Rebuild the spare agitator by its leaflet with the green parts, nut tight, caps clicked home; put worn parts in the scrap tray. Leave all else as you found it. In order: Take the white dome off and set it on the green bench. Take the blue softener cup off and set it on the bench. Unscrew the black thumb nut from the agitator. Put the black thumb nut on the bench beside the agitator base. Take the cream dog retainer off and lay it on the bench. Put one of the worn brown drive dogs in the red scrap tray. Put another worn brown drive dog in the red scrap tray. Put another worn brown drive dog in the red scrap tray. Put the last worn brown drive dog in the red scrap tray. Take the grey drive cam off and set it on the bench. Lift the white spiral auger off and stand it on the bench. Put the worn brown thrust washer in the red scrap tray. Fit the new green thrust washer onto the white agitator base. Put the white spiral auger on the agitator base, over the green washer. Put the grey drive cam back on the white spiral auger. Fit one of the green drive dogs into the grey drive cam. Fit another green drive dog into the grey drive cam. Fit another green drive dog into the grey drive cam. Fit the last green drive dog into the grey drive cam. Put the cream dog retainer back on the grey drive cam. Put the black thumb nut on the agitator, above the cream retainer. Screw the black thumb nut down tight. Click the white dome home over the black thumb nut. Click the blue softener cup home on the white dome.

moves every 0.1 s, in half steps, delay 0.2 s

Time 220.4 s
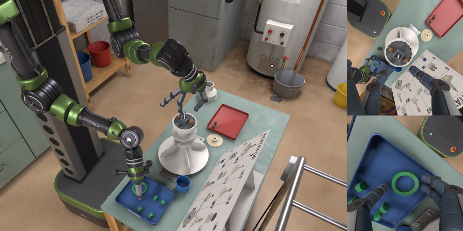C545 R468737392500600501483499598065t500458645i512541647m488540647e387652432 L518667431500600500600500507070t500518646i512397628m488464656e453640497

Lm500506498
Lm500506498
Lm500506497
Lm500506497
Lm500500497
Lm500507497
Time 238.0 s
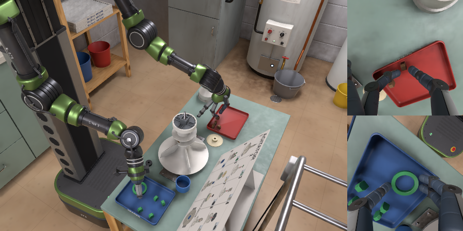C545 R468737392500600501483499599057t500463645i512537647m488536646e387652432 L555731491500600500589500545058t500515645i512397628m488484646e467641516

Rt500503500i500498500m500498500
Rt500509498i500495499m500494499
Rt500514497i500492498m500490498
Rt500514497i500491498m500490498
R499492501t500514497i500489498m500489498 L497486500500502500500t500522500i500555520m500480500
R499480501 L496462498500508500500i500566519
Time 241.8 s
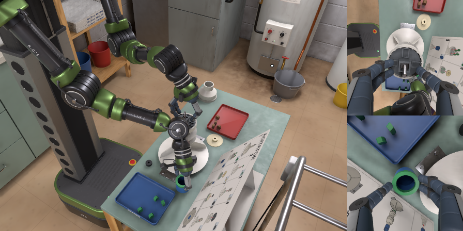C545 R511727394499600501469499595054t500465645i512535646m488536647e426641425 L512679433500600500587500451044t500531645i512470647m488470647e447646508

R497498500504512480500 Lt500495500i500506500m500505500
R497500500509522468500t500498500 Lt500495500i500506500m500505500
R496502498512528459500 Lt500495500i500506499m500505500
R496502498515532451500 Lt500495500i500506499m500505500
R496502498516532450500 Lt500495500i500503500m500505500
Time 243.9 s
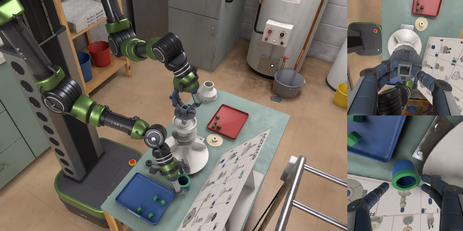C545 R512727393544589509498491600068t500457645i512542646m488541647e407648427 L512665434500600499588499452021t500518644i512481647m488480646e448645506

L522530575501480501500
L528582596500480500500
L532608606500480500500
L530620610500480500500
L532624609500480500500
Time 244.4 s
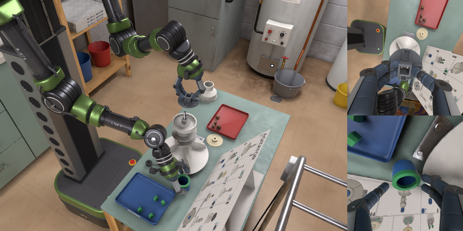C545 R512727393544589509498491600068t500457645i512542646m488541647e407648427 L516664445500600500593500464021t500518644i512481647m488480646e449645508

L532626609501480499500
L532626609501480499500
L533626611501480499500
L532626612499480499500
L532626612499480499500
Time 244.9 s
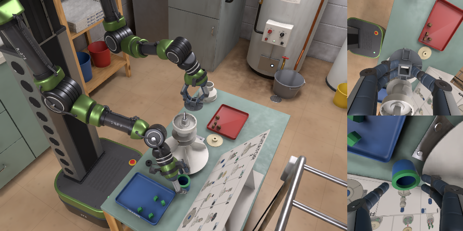C545 R512727393544589509498491600068t500457645i512542646m488541647e407648427 L523687465499600500597501476021t500518644i512481647m488480646e441650523

L530626610500480497500
L531626608501480499500t500482493i500519493
L528622593501482499500
L520616569501484499500
L512600543500486497500
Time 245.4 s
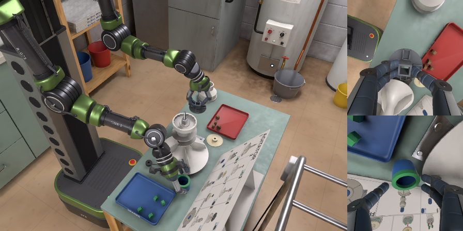C545 R512727394544589509498491600068t500457645i512542646m488541647e407648427 L530715489499600500600501491021t500519644i512481647m488480646e436651530

L505578520500490497500
L501556507
L499538501
L497522500500498500500
hold
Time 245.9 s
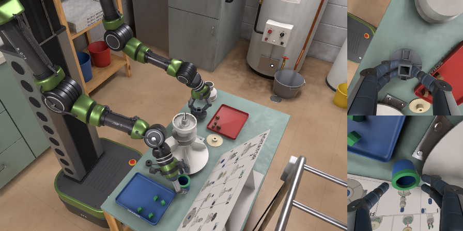C545 R512727393544589509498491600068t500457645i512542646m488541647e407648427 L532733496500600500600500499021t500519644i512481647m488480646e439651529

hold
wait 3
Rt500509500i500492500m500492500 Lt500491497i500510497m500509497
Rt500502500i500498500m500498500 Lt500499500i500501500m500501500
Rt500507500i500495500m500495500 Lt500501500i500498500m500498500
Rt500505500i500495500m500495500 Lt500502500i500497500m500497500
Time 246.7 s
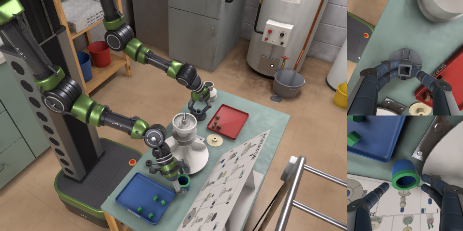C545 R512727394544589509498491600064t500459645i512540646m488540647e407648427 L532735496500600500600500500022t500519645i512481647m488480646e440651529

L499500501t500503500i500496500m500496500
Rt500504500i500495500m500495500 Lt500508500i500492500m500493500
Ri500497500m500498500 Lt500516500i500484500m500485500
Rt500508499i500493499m500495499 Lt500522500i500478499m500478500
Rt500513497i500489498m500492498 Lt500526500i500475499m500474500
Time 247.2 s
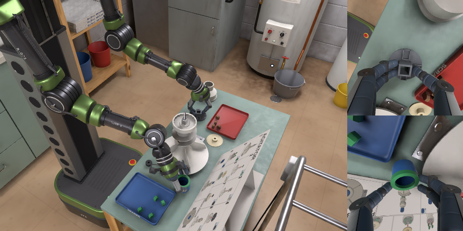C545 R512727393544589509498491600052t500465645i512535647m488533647e407648427 L532735496500600500600500500032t500524645i512476647m488475647e440651529

Lt500527500i500473500m500473500
Rt500513497i500485498m500493499 Lt500524500i500476500m500477500
Ri500484497m500496499
Lm500493499
hold
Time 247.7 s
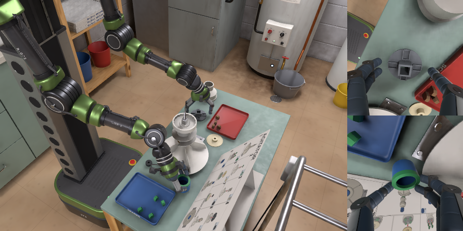C545 R512727393544589509498491600046t500469645i512536647m488527645e407648427 L532735496500600500600500500105t500562646i512439647m488439647e440651529

L499486499
L499462499
L499428499
L499398501
L497372500
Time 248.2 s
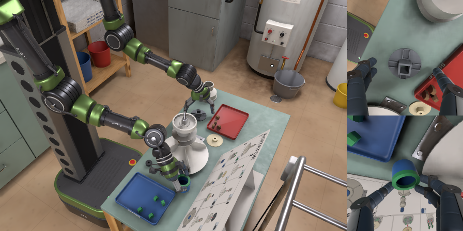C545 R512727394544589509498491600046t500469645i512536647m488527645e407648427 L532733496500600500600500500119t500569646i512433647m488432647e439651529

L494354497
L484348485
L469356469
L447378445
L426400422
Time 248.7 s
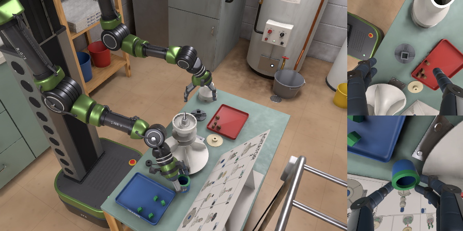C545 R512727394544589509498491600046t500469645i512536647m488527645e407648427 L532709495500600500600500500120t500569646i512433647m488432647e435651531

L414420400
L409434383
L418442369
L436446358
L460448350
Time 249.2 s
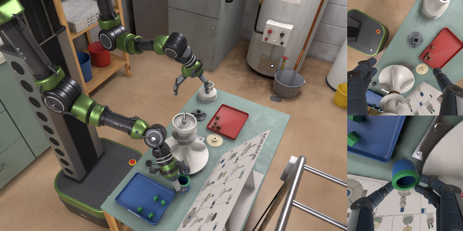C545 R512727394544589509498491600046t500469645i512536647m488527645e407648427 L519688480500600500600500500120t500569646i512433647m488432647e433652530

L483448342
L499452344
L508462352
L508486381
L506516421
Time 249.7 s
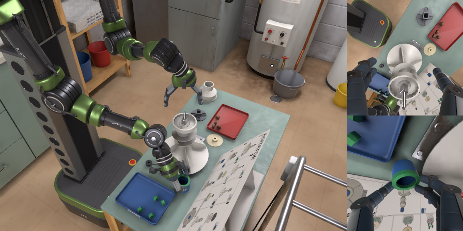C545 R512727393544589509498491600046t500469645i512536647m488527645e407648427 L511678450500600500600500500120t500569646i512433647m488432647e442648515

L500530459
L499526484
hold
hold
hold
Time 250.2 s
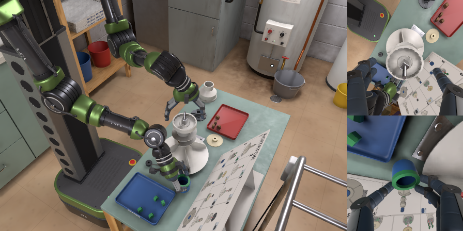C545 R512727393544589509498491600046t500469645i512536647m488527645e407648427 L512679434500600500600500500120t500569646i512433647m488432647e448644503

hold
hold
L499506501t500496500i500503500m500504500
L499514501t500495500i500504500m500505500
L499524501i500504500m500505500
L499528501t500496500i500504500m500505500
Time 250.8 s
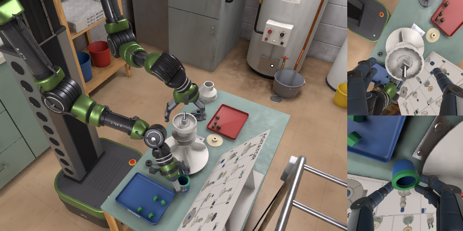C545 R512727393544589509498491600046t500469645i512536647m488527645e407648427 L512680433500600500600500500118t500568646i512433647m488433647e448644503

L499528501t500496500i500504500m500505500
L499524501t500496500i500504500m500505500
L499516501t500496500i500504500m500505500
Lt500496500i500504500m500505500
Lt500496500i500504500m500505500
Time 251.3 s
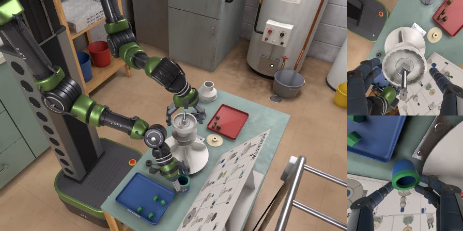C545 R512727393544589509498491600046t500469645i512536647m488527645e407648427 L512686433500600500600500500103t500561646i512440647m488442647e447644504

Lt500496500i500504500m500505500
Lt500496500i500504500m500505500
Lt500496500i500504500m500501500
Lt500496500i500504500
Lt500499500i500500499m500501500
Lt500491500i500507500m500509500
Lt500482499i500514500m500516500
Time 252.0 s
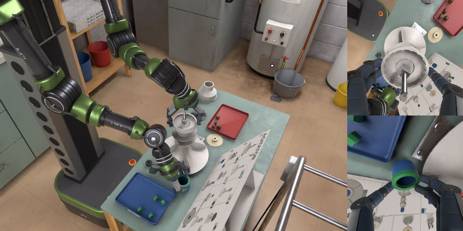C545 R512727393544589509498491600046t500469645i512536647m488527645e407648427 L512687433500600500600500500088t500553645i512447646m488448646e447645504

Lt500476499i500519501m500520500
hold
Lt500475498i500521500m500522499
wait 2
L499472501
Ri500483496m500497500 L499442501
L500406500
L499382501
L499370501
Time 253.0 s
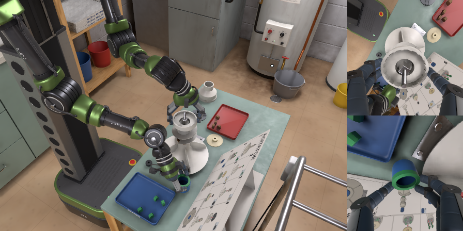C545 R512727393544589509498491600046t500469645i512536647m488527645e407648427 L512684433500600500600500500086t500551645i512448647m488449646e447644504

L500364503
L500360503
L497366506
L483394523
L464432546
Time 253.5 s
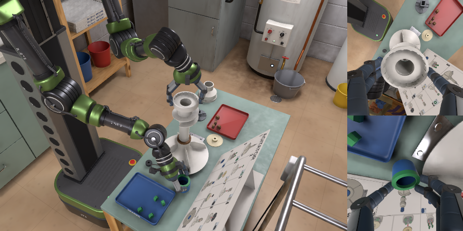C545 R512727393545589509498491600046t500469645i512536646m488527646e407648427 L513656433500600499600500500086t500551645i512448647m488449646e451641498

L444486578
L433532605
L444564622
L466576629
L501580629
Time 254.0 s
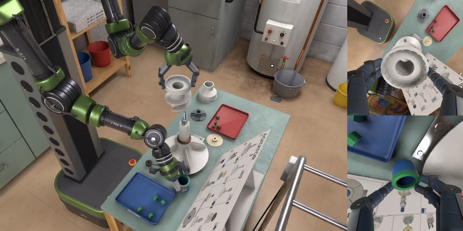C545 R512727393545589509498491600046t500469645i512536646m488527646e407648427 L506648443500600499600500500086t500551645i512448647m488449646e449643502

L531582626
L549592613
L548606594
L537628567
L522646542
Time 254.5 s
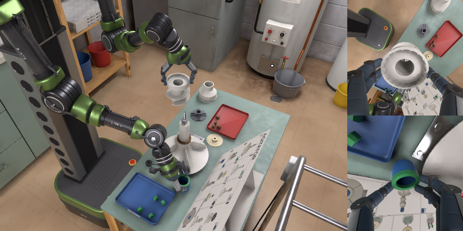C545 R512727393545589509498491600046t500469645i512536646m488527646e407648427 L507666470499600500600501500086t500551645i512448647m488449646e437651523

L509660522
L502666509
L497658503
L497642500
L497610500
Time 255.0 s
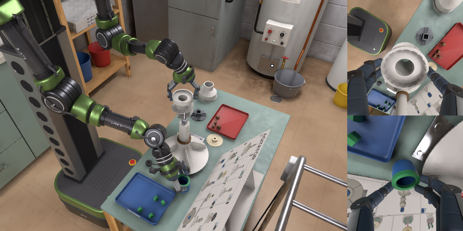C545 R512727393544589509498491600046t500469645i512536646m488527646e407648427 L511693477499600500600501500086t500551645i512448647m488449646e429652532

L497580500
L497552500
L497532500
L499518499
hold
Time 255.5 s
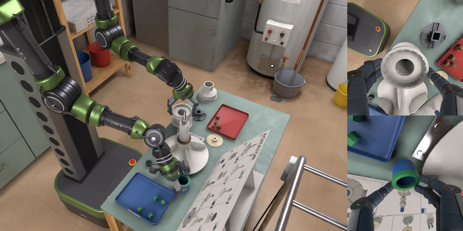C545 R512727393544589509498491600046t500469645i512536646m488527646e407648427 L511716478499600500600501500086t500551645i512448647m488449646e428652533

hold
L499498501
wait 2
L499500501t500488500i500510500m500511500
Lt500499500i500500501m500500501
Rt500511498 Lt500501500i500498500m500498500
Lt500502500i500498500m500498500
Lt500504500i500497500m500497500
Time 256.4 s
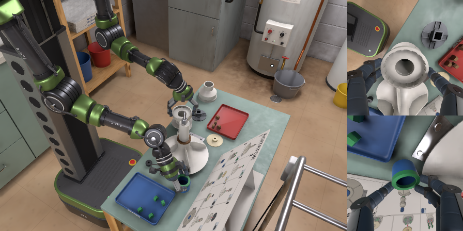C545 R512727393545589509498491600046t500469645i512536646m488527646e407648427 L511718477500600500600500500089t500552645i512446647m488447647e428652533

Lt500508500i500494500m500494500
Li500495500m500495500
Lt500504501i500498500
hold
Lt500499500
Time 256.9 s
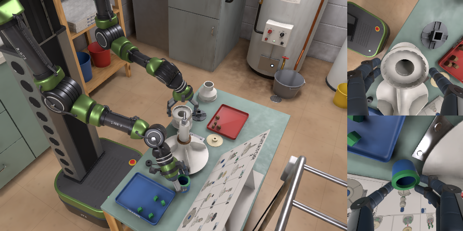C545 R512727393545589509498491600046t500469645i512536646m488527646e407648427 L511718477500600500600500500103t500561645i512441647m488441647e428652533

L497486500
L497464500
L498446489494494497500
L497436473483482494500
L494438440469468493500
L493446403456456494500
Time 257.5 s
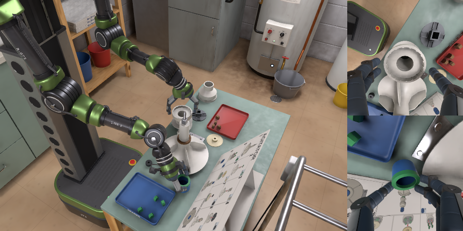C545 R512727393545589509498491600046t500469645i512536646m488527646e407648427 L511713477501600498600499501102t500560645i512441647m488441647e428652534

L492452372448448493500
L491456357442444496500
L492474361445450499500
L498508382453460502500
L507534407467472503500
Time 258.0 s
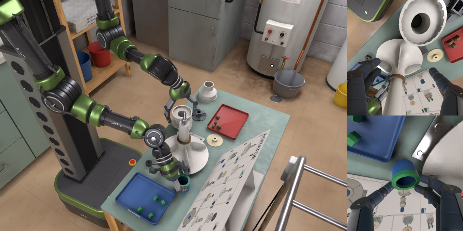C545 R512727393545589509498491600046t500469645i512536646m488527646e407648427 L510702454510595469594501533102t500560645i512441647m488441647e430652531

L512544427480484502500
L514538444
L512528457
L508518471
hold
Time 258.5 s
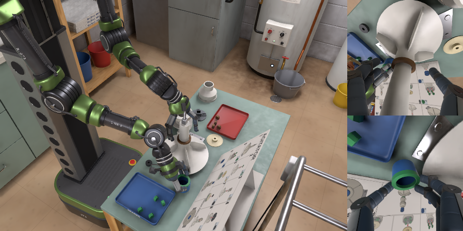C545 R512727393545589509498491600046t500469645i512536646m488527646e407648427 L512708437515588454588509547102t500560645i512441647m488441647e435651523

hold
hold
hold
L500498500t500491500i500507500m500508500
L501498499t500488500i500511500m500512500
Lt500488500i500511500m500512500
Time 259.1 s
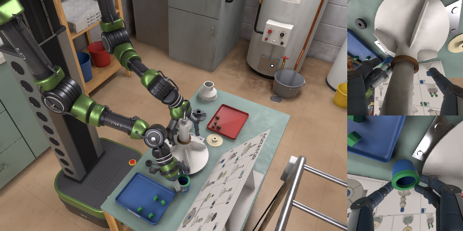C545 R512727393545589509498491600046t500469645i512536646m488527646e407648427 L513710434515587454588509547101t500560645i512441647m488441647e437650520

Lt500488500i500511500m500512500
Lt500488500i500511500m500512500
Lt500488500i500511500m500512500
Lt500494500i500511500m500511500
Lt500495500i500505500m500505500
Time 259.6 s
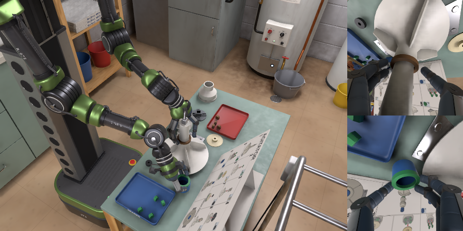C545 R512727393545589509498491600046t500469645i512536646m488527646e407648427 L513710433515587454588509547064t500540645i512458647m488460647e438650520

Lt500496500i500501500m500504500
Li500503499m500501499
L499500501t500493499i500507499m500505499
Lt500489497i500511498m500508498
Lt500489497
Lt500488497i500514498m500508499
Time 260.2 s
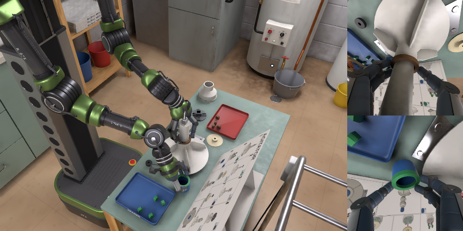C545 R512727393545589509498491600046t500469645i512536646m488527646e407648427 L513710433515587454588509547050t500533646i512464647m488469646e438650520

Li500516497
hold
L499494501i500515498m500505499
L499484501t500491498i500512498m500504499
L499470501
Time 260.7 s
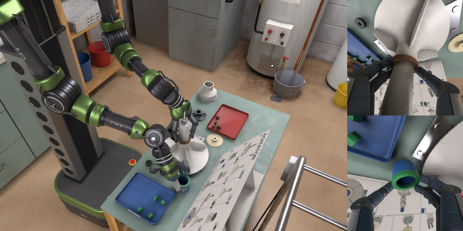C545 R512727393545589509498491600046t500469645i512536646m488527646e407648427 L513710433515587454588509547045t500531645i512464647m488474646e438650520

L499456501t500492499i500511498m500503499
L499438501i500513498
L500414500t500493499
R499494501 L499396499i500512499
R499482501 L499382499i500511499m500502500
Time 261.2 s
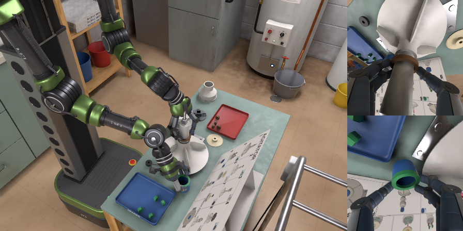C545 R512727393545589509498491600046t500469645i512536646m488527646e407648427 L513704433516587454588509547045t500531645i512464647m488474646e437650520

R499466501 L497378500t500493499i500510499
R499446501t500510498m500499500 L499376501i500509499
R499420501 L499376501t500494499m500501499
R499392501i500484497 L499374501501500501500
R498366504t500510499 L509400513504500502500t500495500i500508499
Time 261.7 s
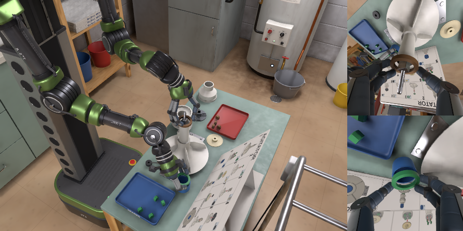C545 R512724393544589509498491600046t500469645i512536646m488526646e406649427 L513684433516587454588509547046t500531645i512463647m488474646e438650519

R501348510500500497500 L531450531506500503500i500510499m500501500
R500344524i500485497 L554512553508500503500t500493499i500511499m500502500
R499350544t500509499i500488498m500500501 L576564571508500503500
R500362568501498499500t500508498i500489498m500501500 L587598583508500503500t500494499i500508499m500501500
R500374592t500506499i500490499m500502501 L592612589508500503500t500496499i500507499m500499500
